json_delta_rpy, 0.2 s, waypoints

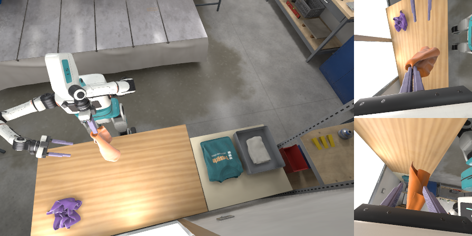R 426 -116 366, 16 85 -49, -99 14 -8, 69. L 429 114 582, 37 0 -93, -93 -1 -37, 4. Base. Camera 918 422 1592, -42 14 -90, 23 97 5

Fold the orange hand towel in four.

{"right": {"position": {"x": 0.2, "y": -0.2, "z": -0.3}, "rotation": {"roll": -0.7, "pitch": 0.0, "yaw": 0.1}}, "left": {"position": {"x": 0.1, "y": 0.1, "z": -0.3}, "rotation": {"roll": -0.1, "pitch": 0.0, "yaw": 0.1}}, "base": {"forward": 0.0, "left": -0.1, "turn_left": 0.0}}
